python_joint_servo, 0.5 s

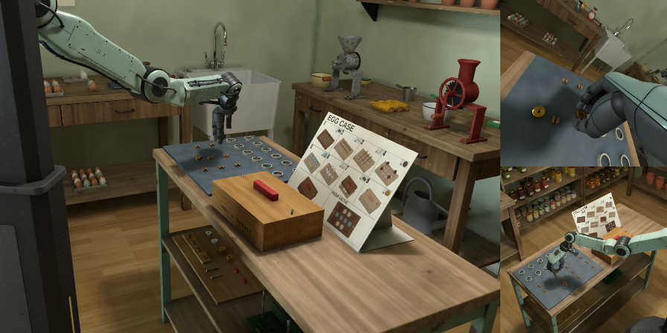R joints 37 50 38 30 -66 -57, 737 -356 94, 0 -1 -100, 97 23 0, 20, tips 20 37 148, 31 76 150, 8 77 149, -14 52 67. Torso joints 750. Base. Camera -1001 -586 674, 93 6 -37, 8 -100 4
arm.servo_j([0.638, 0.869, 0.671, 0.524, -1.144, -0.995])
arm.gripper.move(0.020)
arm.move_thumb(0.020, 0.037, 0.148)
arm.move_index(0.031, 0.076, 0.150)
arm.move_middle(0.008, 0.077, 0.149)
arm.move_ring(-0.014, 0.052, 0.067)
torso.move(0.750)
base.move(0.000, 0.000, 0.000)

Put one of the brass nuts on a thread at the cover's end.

arm.servo_j([0.638, 0.881, 0.625, 0.531, -1.115, -1.014])
arm.gripper.move(0.005)
arm.move_thumb(0.021, 0.044, 0.146)
arm.move_index(0.030, 0.072, 0.149)
arm.move_middle(0.008, 0.074, 0.149)
torso.move(0.785)
